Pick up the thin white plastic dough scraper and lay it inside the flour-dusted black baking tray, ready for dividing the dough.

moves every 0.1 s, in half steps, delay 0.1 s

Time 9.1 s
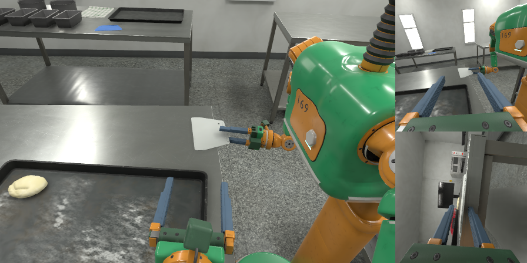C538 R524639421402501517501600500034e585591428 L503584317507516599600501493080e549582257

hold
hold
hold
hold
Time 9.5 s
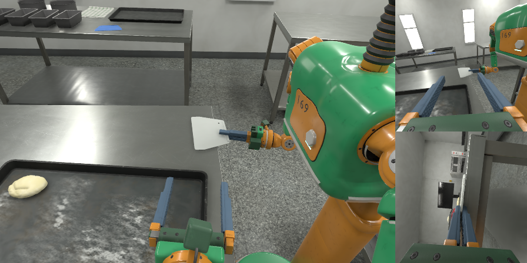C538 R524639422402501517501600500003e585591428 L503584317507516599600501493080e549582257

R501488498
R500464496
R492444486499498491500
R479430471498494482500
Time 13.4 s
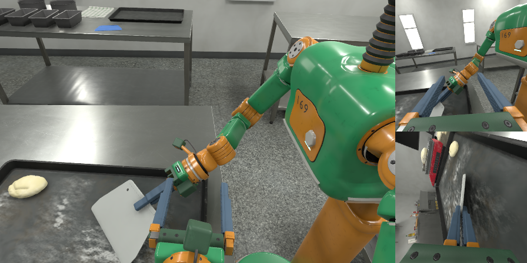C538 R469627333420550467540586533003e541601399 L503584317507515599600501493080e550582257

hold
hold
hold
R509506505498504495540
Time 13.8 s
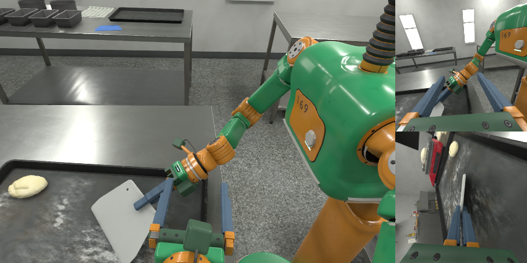C538 R469627334420550467540586533003e541601399 L503584317507515599600501493080e550582257

R514512509495506485540
R520518514493510478540
R526520516492512476519
R536514518495508481500
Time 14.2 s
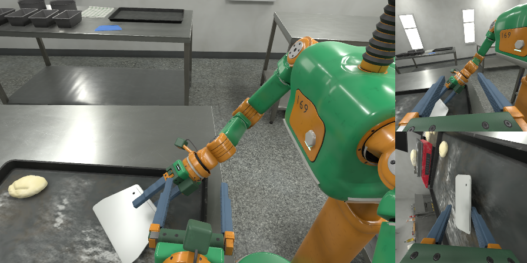C538 R473631336426559469554580526048e542602399 L503584317507515599600501493080e550582257

R543506521499504487500
R547502522501502492500
R548496521502500494500
R537470516503500499500
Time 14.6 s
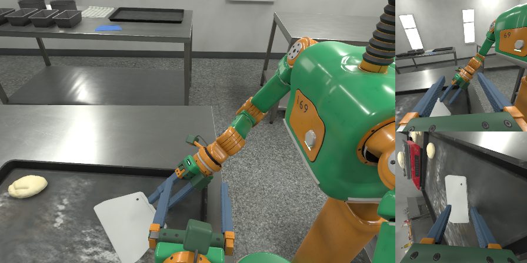C538 R483631340430565471560576525048e546603403 L503584317507515599600501493080e550582257

R525442512499500504500
R524424511497500507500
R524418509497500507500
R521430508498502506500
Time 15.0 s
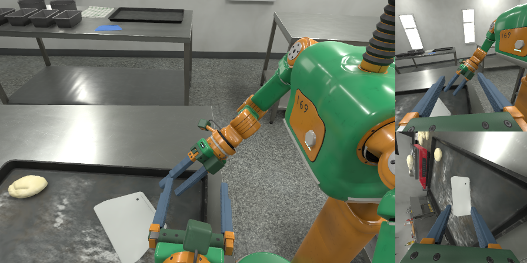C538 R488618343428562470558578524048e545602405 L503584317507515599600501493080e550582257

R514448508498502506500
R507470505
hold
hold
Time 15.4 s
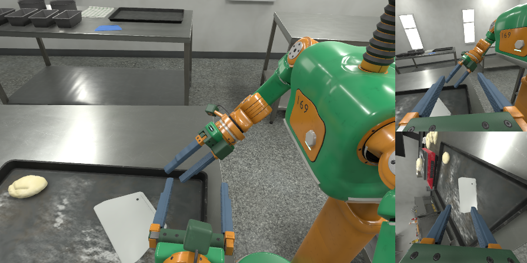C538 R490609344426560470556580523048e543602403 L503584317507515599600501493080e550582257

hold
hold
hold
hold
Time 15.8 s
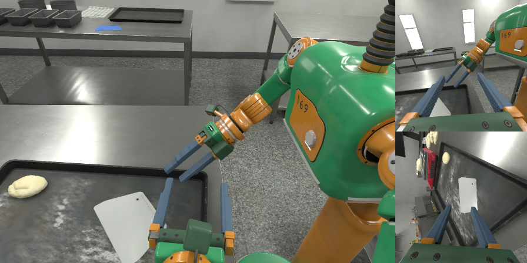C538 R490609343426560470555580523048e543602403 L503584317507515599600501493080e550582257

hold
hold
hold
hold
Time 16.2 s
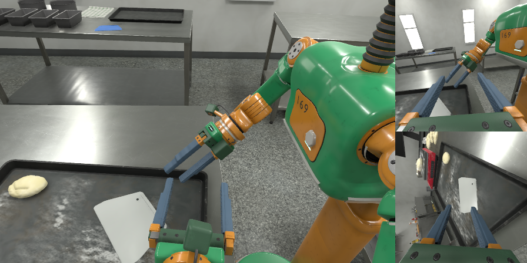C538 R490609343426560470555580523048e543602403 L503584317507515599600501493080e550582257

done
